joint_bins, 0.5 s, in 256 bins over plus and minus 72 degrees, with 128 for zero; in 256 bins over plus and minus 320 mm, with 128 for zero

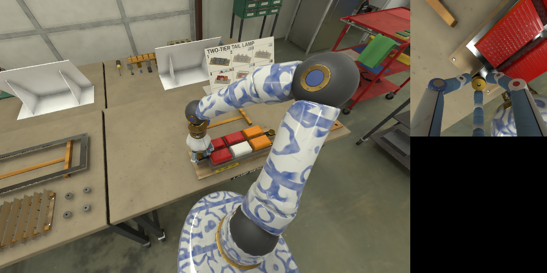R joints 52 33 73 130 -44 48 -153, 391 55 921, 1 0 -100, -92 -40 -1, 32, tips 0 -24 147, 21 12 147, -21 12 147. Torso joints 531. Base. Camera 12 131 1547, 59 -16 -79, -26 -97 0

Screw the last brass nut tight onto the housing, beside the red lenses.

125 124 123 128 133 125 145 16 128 130 127 125 126 127 131 126 127 128 128 128 128
